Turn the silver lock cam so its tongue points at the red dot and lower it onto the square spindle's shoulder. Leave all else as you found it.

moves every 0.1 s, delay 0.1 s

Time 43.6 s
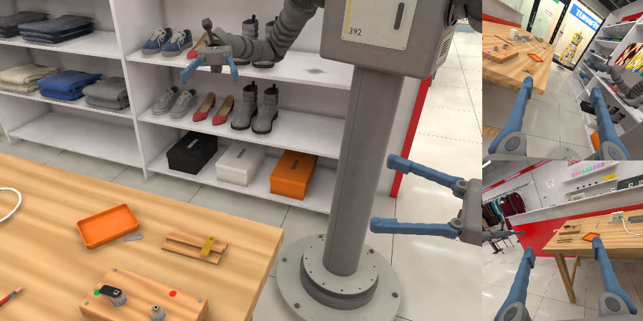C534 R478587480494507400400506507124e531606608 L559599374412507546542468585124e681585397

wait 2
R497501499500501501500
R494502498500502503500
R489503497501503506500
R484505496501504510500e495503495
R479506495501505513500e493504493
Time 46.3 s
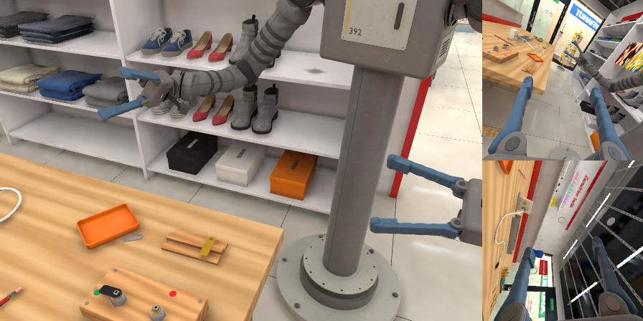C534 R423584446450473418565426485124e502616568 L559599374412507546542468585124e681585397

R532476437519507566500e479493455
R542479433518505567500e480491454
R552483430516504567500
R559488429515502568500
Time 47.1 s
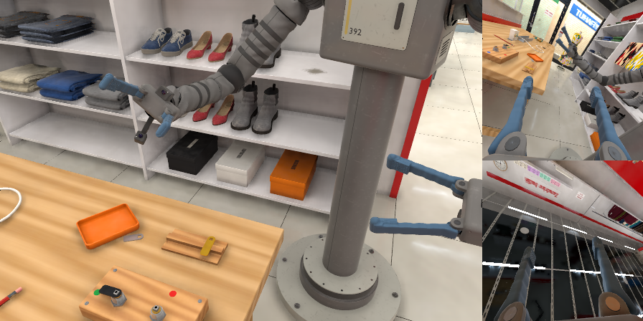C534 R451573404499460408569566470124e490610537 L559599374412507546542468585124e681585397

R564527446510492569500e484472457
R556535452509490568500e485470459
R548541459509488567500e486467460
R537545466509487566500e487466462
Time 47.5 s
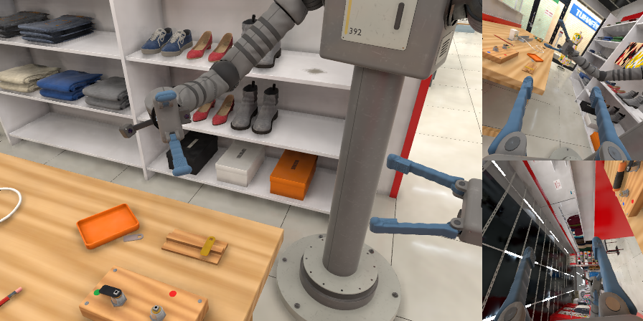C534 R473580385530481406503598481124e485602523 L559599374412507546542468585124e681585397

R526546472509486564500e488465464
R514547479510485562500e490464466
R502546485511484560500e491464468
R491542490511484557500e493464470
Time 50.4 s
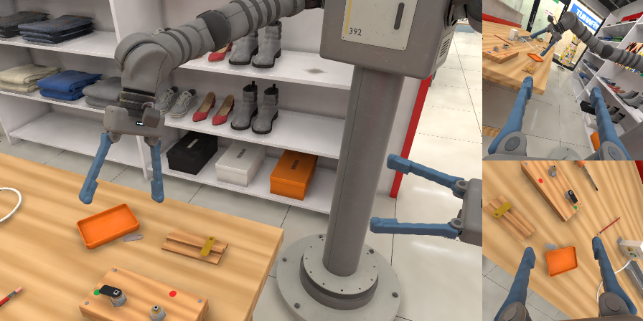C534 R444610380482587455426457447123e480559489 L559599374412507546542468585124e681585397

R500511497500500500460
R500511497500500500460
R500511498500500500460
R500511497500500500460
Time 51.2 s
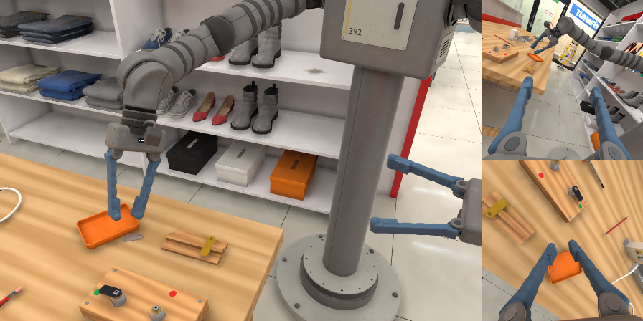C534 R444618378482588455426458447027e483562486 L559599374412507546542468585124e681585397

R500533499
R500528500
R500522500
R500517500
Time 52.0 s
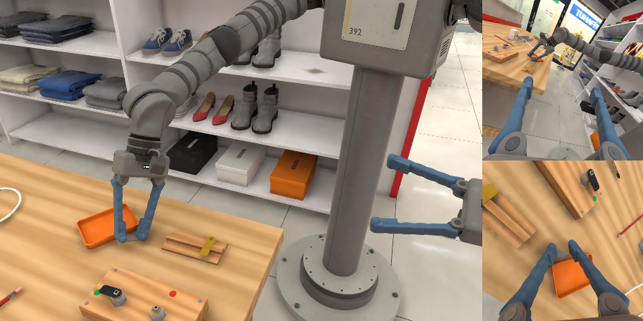C534 R444631378482587455426458447026e487568484 L559599374412507546542468585124e681585397

hold
R504503502
R509503504
R514503508
R518504512e484508523
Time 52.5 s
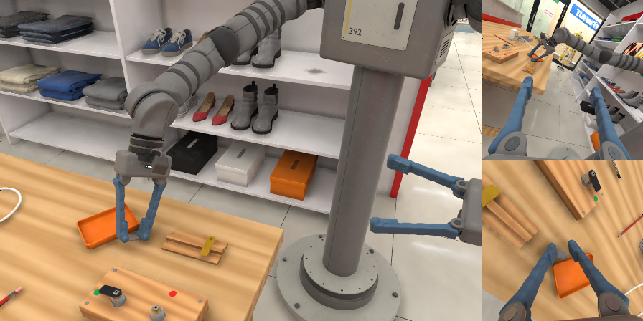C534 R445631378481587455426457447026e487568485 L559599374412507546542468585124e681585397

R520504516e482508526
R522504519e482509528
R523504521
R524505521
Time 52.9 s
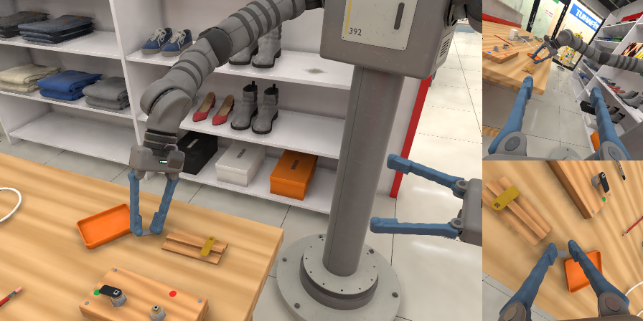C534 R452631383481587455427457448026e481571493 L559599374412507546542468585124e681585397

R524505521
R525504520
R525504517e489498517
R526503513e491496513
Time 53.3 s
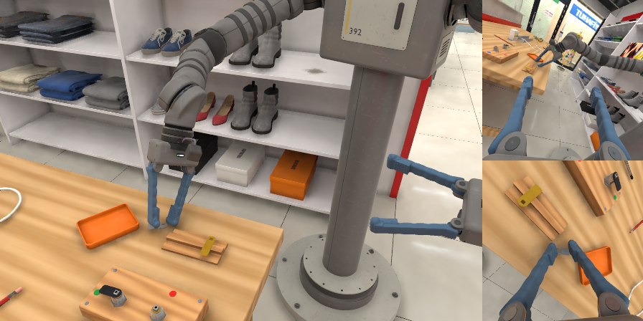C534 R459632389481587455427457448025e477573501 L559599374412507546542468585124e681585397

R528503509
R529503506
R530503503
R530503501e500499498
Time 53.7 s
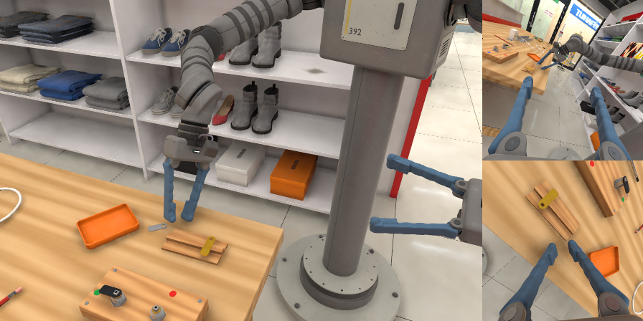C534 R467632392481587455427457448025e474572505 L559599374412507546542468585124e681585397

R527503500e500496497
R523503499e499495497
R517503499
hold
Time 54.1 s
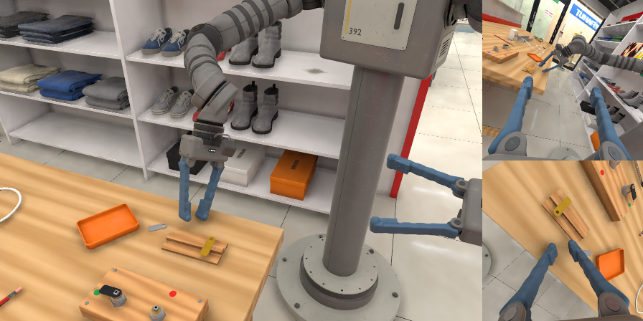C534 R474632393481587455427457447026e474571504 L559599374412507546542468585124e681585397

hold
R504501499
R504495499501498499500
R503489499502495499500
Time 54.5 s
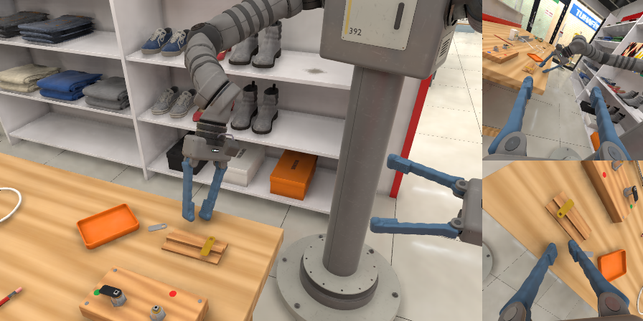C534 R475632393481588455427457447026e474570504 L559599374412507546542468585124e681585397

R502488500504489499500
R500491502506484499500
R501497503508481498500 L500500500
R501499503509479498500
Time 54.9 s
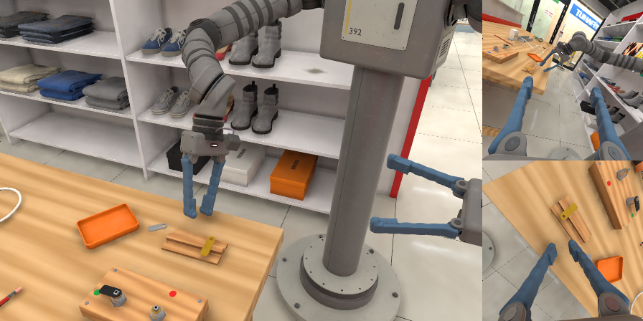C534 R476629393488590458433461436027e473567503 L559599374412507546542468585124e681585397

R502500503509479498500
R501500503509478499500
R501500503509478499500 L500500500
R501501503509478499500
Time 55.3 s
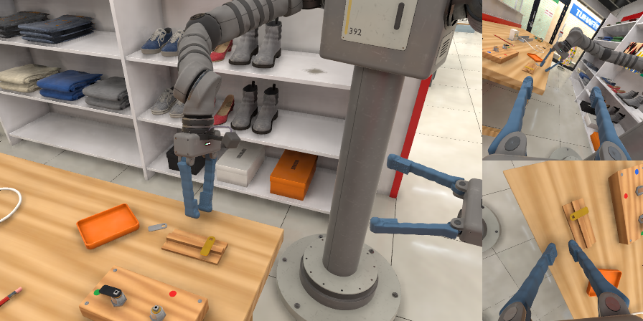C534 R477629394498594466450469419027e474563500 L559599374412507546542468585124e681585397

R501501503510478499500
R501501503510479499500
R501500503510479499500
R501500504509479499500
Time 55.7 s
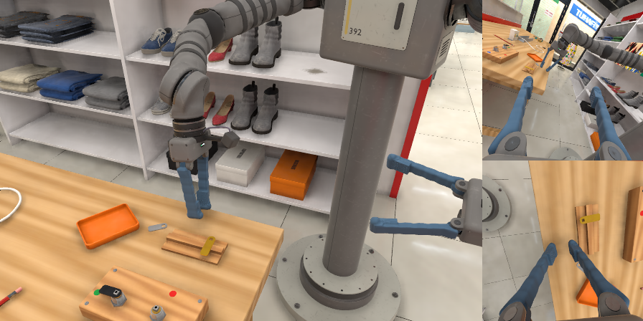C534 R477629395506597477472479406027e477559494 L559599374412507546542468585124e681585397

R501500504509478498500
R501500504509478498500
R500501503510478499500
R500500503509479499500
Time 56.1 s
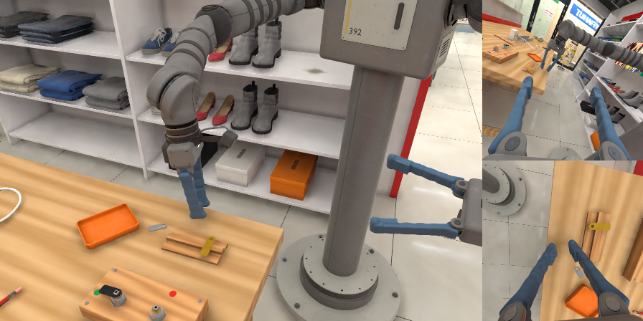C534 R477629396513599489495490401027e482556486 L559599374412507546542468585124e681585397

R501500503508481499500
R500499503507484499500
R500499502505489500500
hold
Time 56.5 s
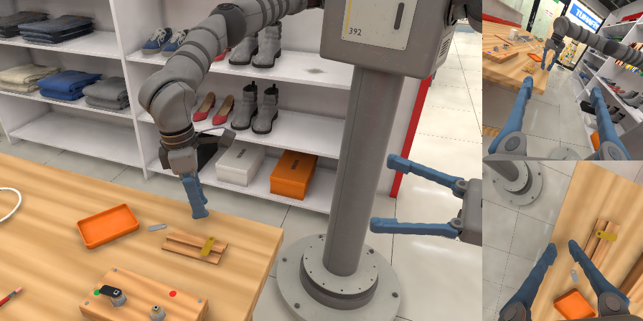C534 R477630397515599501516498401027e491553476 L559599374412507546542468585124e681585397

hold
hold
hold
hold
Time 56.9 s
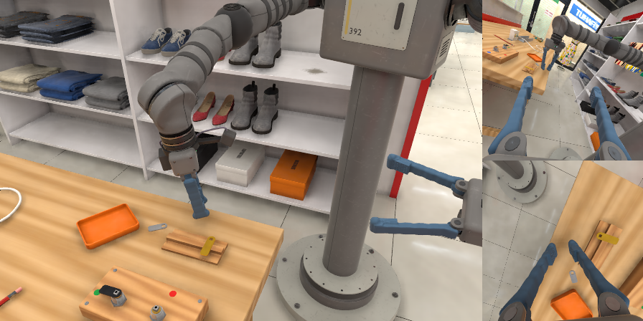C534 R477629397515599503519500402027e495553474 L559599374412507546542468585124e681585397

R494500497497504503500
R489499494495509507500
R483498492492514510500
R480497491490516511500
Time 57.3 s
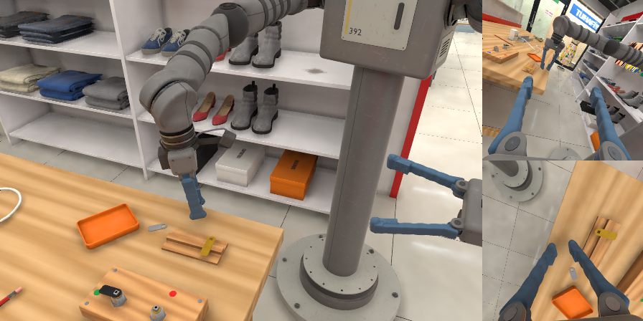C534 R475629396510599499514498401027e492553475 L559599374412507546542468585124e681585397

R479497490489517512500
R478497490489517512500
R479497490489517512500
R478496490489517512500
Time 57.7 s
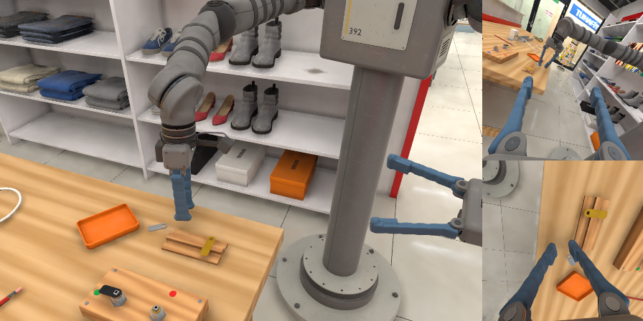C534 R468628393495599487496487401027e485552483 L559599374412507546542468585124e681585397

R478496491489517512500
R478496490489517512500
R478498490489517512500e496507506
R478500490490516512500
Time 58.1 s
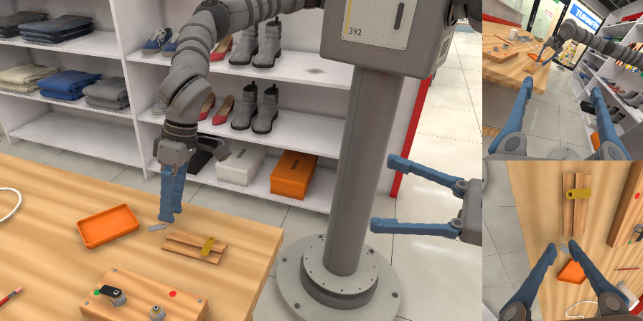C534 R461627390479595478480474406027e481553487 L559599374412507546542468585124e681585397

R479507491492513510500
R483512492494509507500
R489516495
R494515497
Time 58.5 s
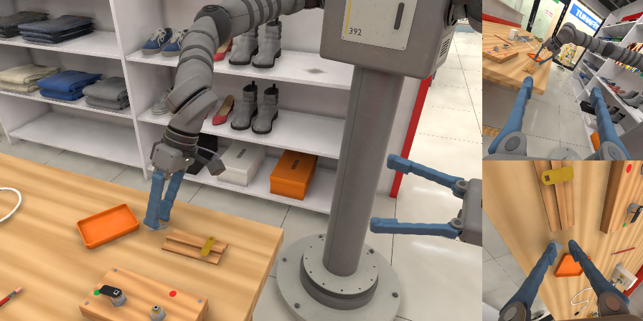C534 R455630387466591474470464412027e482556486 L559599374412507546542468585124e681585397

R497510498
hold
hold
hold
R504505503
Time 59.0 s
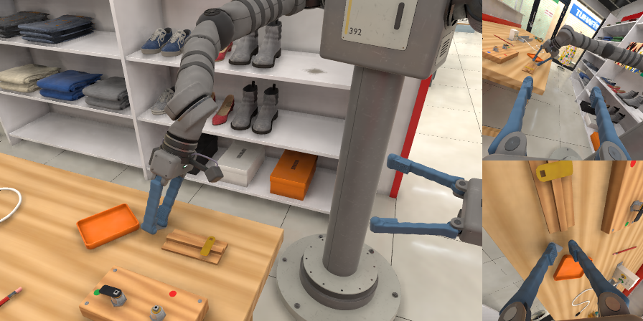C534 R454632387465590474469462413026e483558486 L559599374412507546542468585124e681585397

R509505505
R514505507
R517505508
R518505509
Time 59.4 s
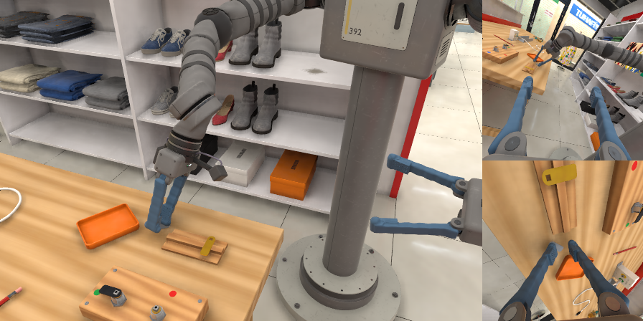C534 R456632388465590473469462413025e482558487 L559599374412507546542468585124e681585397

R518505509
R519505508
R520505507
R520505506
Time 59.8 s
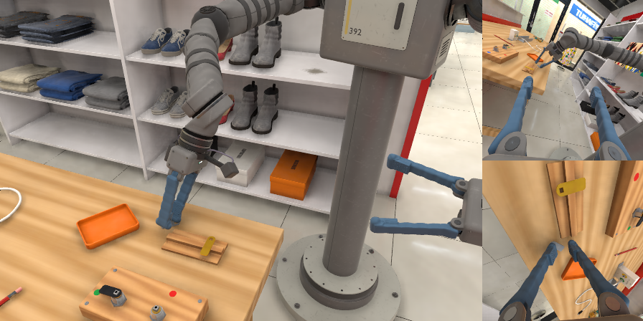C534 R461632390465590473469462413025e480557489 L559599374412507546542468585124e681585397

R520505505
R520505504
R521505503
R520505503
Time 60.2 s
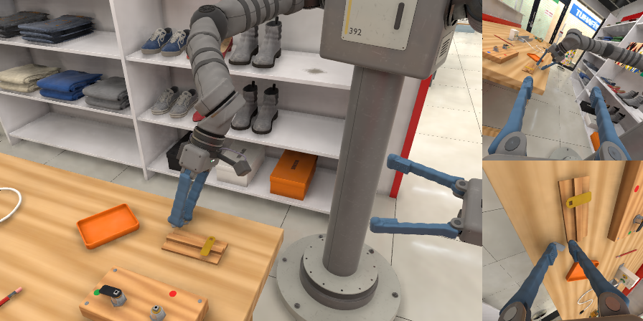C534 R467632391465590473469462413026e479556490 L559599374412507546542468585124e681585397

R520505503
R519505503
R520504502
R522504502
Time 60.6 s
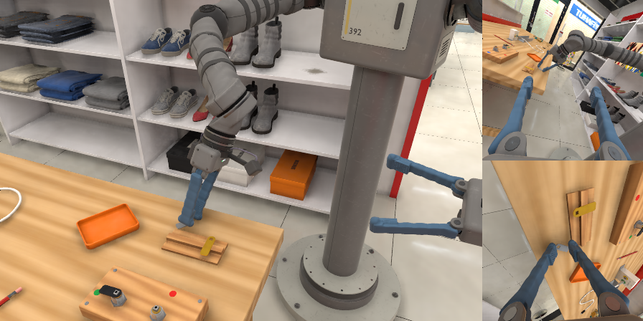C534 R472632392464590473469462413026e479556490 L559599374412507546542468585124e681585397

R520504501
R515504500
hold
hold
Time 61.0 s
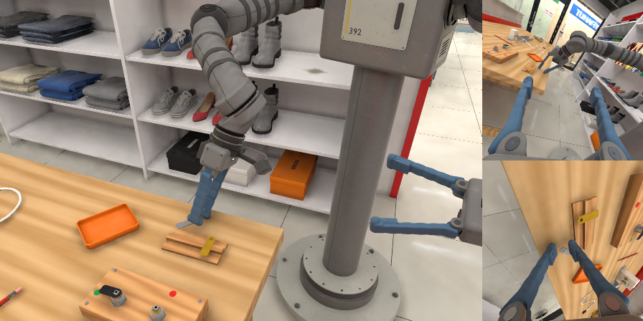C534 R477632393465590474469462413026e480556489 L559599374412507546542468585124e681585397

hold
hold
R503496500501499500500
R502490500502496500500
R499488499505490500500
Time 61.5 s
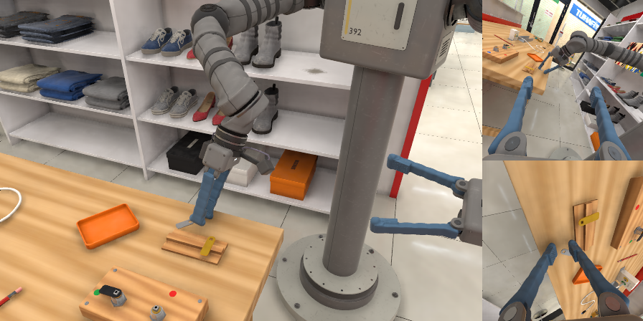C534 R478632392465590474470463412027e480556489 L559599374412507546542468585124e681585397

R494491500507485500500
R492497499509481500500
R492500499510479500500
R492501499510478500500
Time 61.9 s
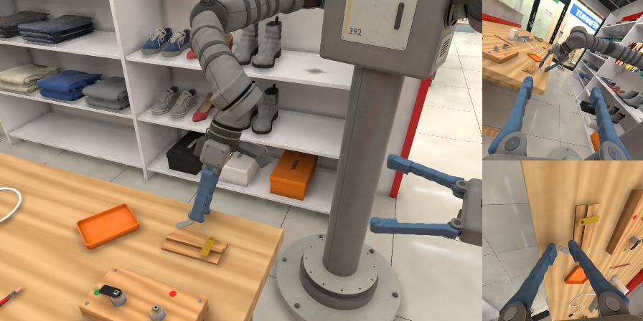C534 R476629392469592476485470406027e479553488 L559599374412507546542468585124e681585397

R492501499510478500500
R492501500510478500500
R492502500510478500500
R491502500510479501500
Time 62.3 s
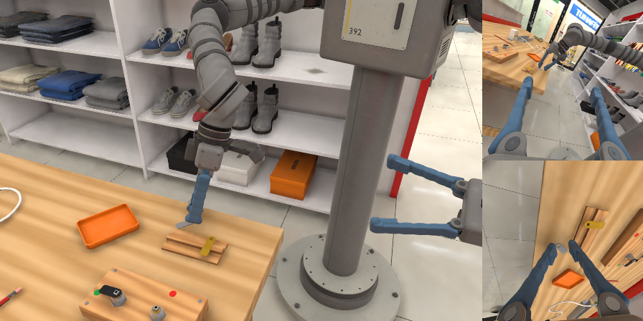C534 R474630392474594479509481402027e480551487 L559599374412507546542468585124e681585397

R491502500509479501500
R492501499509478500500
R492501499510479500500
R492501500509480500500
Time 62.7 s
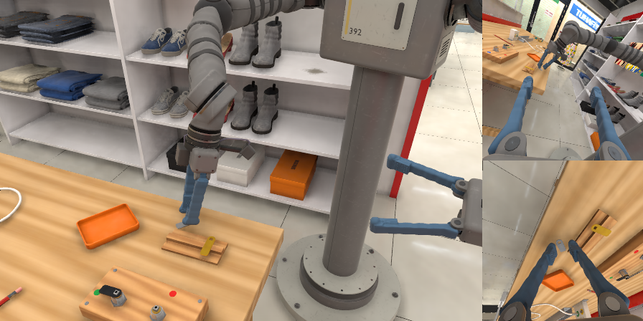C534 R471630392478596484533492406027e482550485 L559599374412507546542468585124e681585397

R494501499508483501500
R495501500505488501500
hold
hold
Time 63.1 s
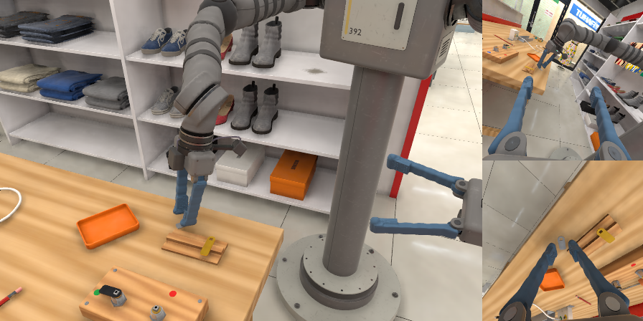C534 R469631392480597488549499413027e485549481 L559599374412507546542468585124e681585397

hold
hold
R500500500500500500491
hold
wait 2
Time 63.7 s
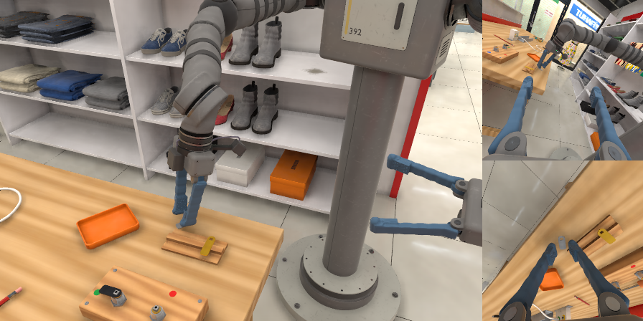C534 R469631392480597488550500414021e486549481 L559599374412507546542468585124e681585397

hold
R500503500
R500506500
R500509500500501500500
R500510500
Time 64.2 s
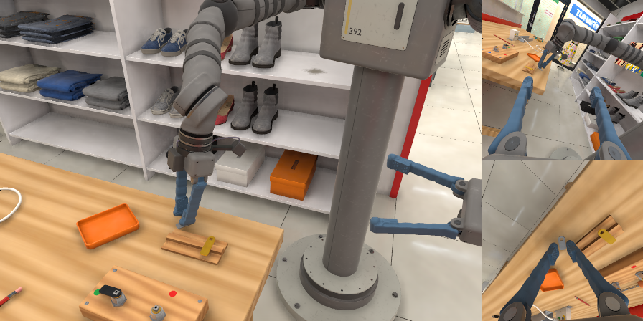C534 R469631392480597488550500414018e486549481 L559599374412507546542468585124e681585397

R500510500
R500509500500501500500
hold
R500505500
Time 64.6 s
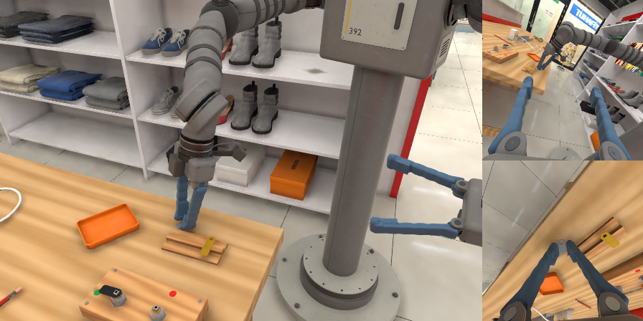C534 R469634392480597489550500413018e486551480 L559599374412507546542468585124e681585397

hold
hold
R500505500500500500491
hold
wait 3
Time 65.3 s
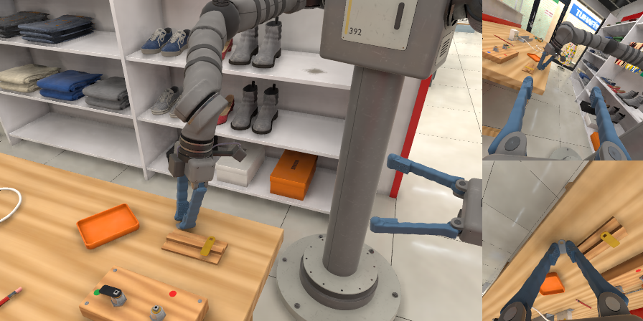C534 R469634392480597489549500413010e487551480 L559599374412507546542468585124e681585397

hold
hold
hold
R500502500500501500500
R501499500500503500496
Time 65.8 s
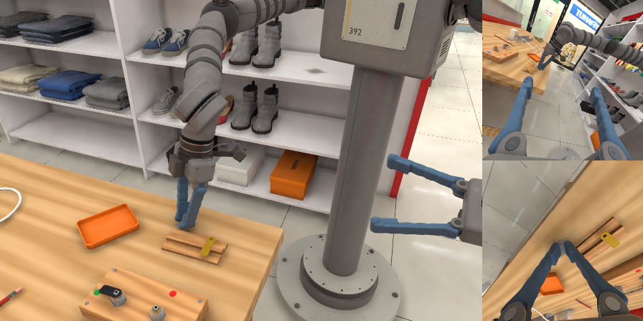C534 R469634392480597489549500413010e487551480 L559599374412507546542468585124e681585397

R501499501500508500497
R502499502500514500500
R503499502500519500509
R503499503500521500500
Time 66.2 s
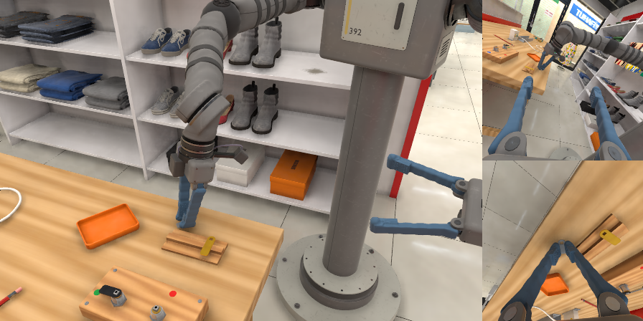C534 R469634392479597491540500408009e487551480 L559599374412507546542468585124e681585397

R503499503500522500490
R503499503500523500509
R504500503500523500500
R504500503500523500500
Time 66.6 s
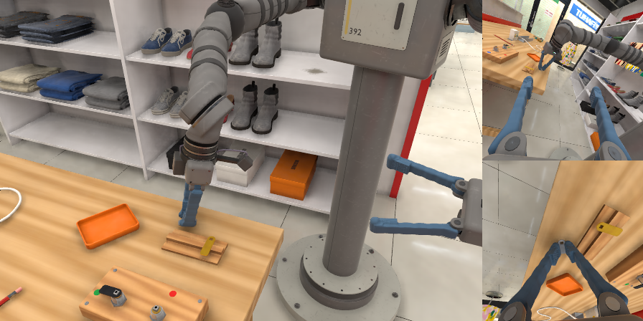C534 R470634393478597496516500401010e490551477 L559599374412507546542468585124e681585397

R503500503500523500500
R504500503500523500500
R504500503500523500500
R504500503501523501500
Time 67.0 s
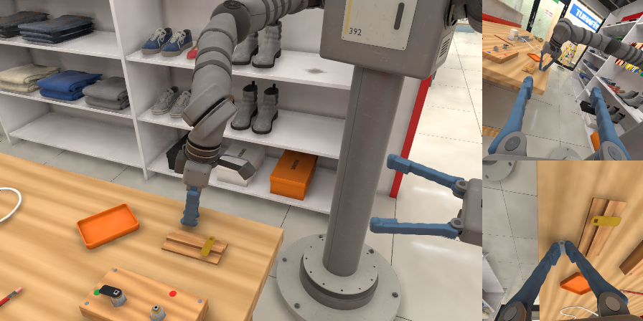C534 R471634394478598502490499400010e493551474 L559599374412507546542468585124e681585397

R504500503501523501500
R504500503500522500500
R503501503500519500500
R502502502500515500516
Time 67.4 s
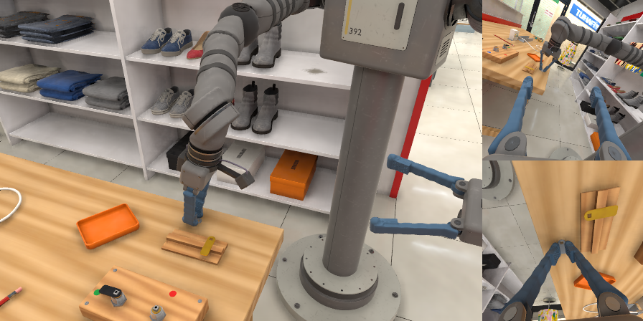C534 R473634395479597508465500406011e498552471 L559599374412507546542468585124e681585397

R502501501500509500500
hold
hold
hold
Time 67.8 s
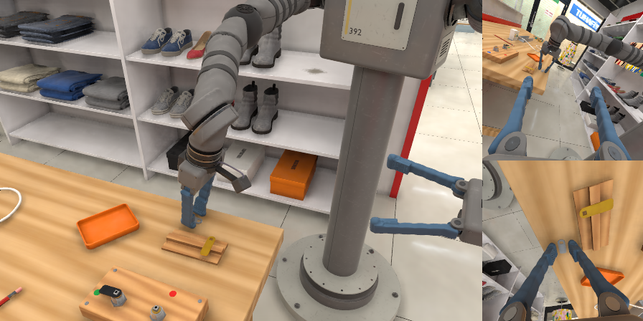C534 R473634395480597510456499410026e500553469 L559599374412507546542468585124e681585397

R501500501499500497500
R501498500497500493500
R502497499494501488500
R503497498492501484500
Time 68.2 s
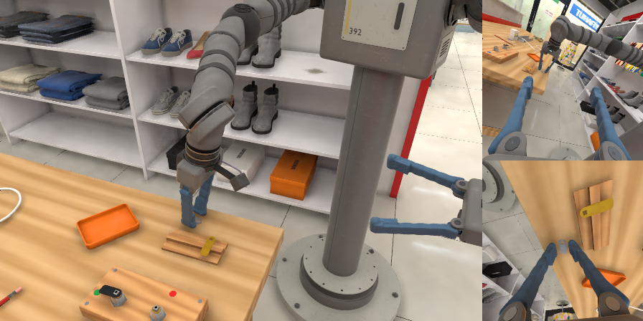C534 R473634396484598508455500411027e499553470 L559599374412507546542468585124e681585397

R503498498491501482500
R503498499490501481500
R503498498490501482500
R503499499491501484500
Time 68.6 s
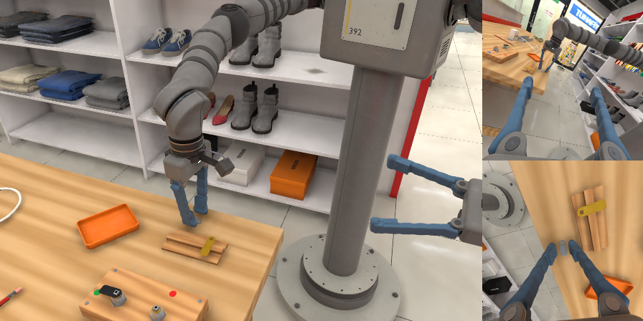C534 R474633395503600498454500411027e493553475 L559599374412507546542468585124e681585397

R502499499494500489500
hold
hold
hold
